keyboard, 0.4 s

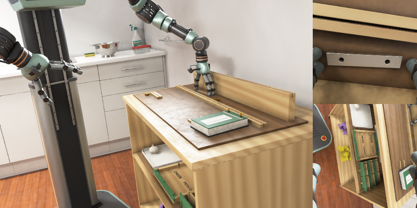R -336 180 948, 48 70 53, 76 -64 15, 126, tips 0 -75 146, 12 74 147, -12 74 147. L 206 365 1420, 0 100 0, -40 0 92, 122, tips 0 70 146, 12 -69 147, -12 -69 147. Base. Camera 390, -3 28 96, 100 10 0

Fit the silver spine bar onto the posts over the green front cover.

L> x11 thumb 0 -3 0 index 0 8 0 middle 0 8 0
